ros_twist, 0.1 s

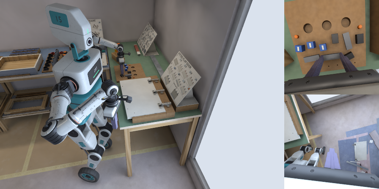R 378 -340 279, 0 0 -100, 0 -100 0, 0. L 133 593 16, 0 0 -100, 40 -92 0, 67. Base. Camera 636 -933 1028, -14 76 -64, 98 19 1

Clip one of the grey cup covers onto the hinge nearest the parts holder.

right_twist: {linear: {x: 0.000, y: 0.000, z: 0.000}, angular: {x: 0.00, y: 0.00, z: 0.00}}
right_gripper: {position: 0.000}
left_twist: {linear: {x: 0.054, y: -0.029, z: 0.123}, angular: {x: 0.00, y: 0.00, z: 0.00}}
left_gripper: {position: 0.057}
cmd_vel: {linear: {x: 0.000, y: 0.000}, angular: {z: 0.00}}
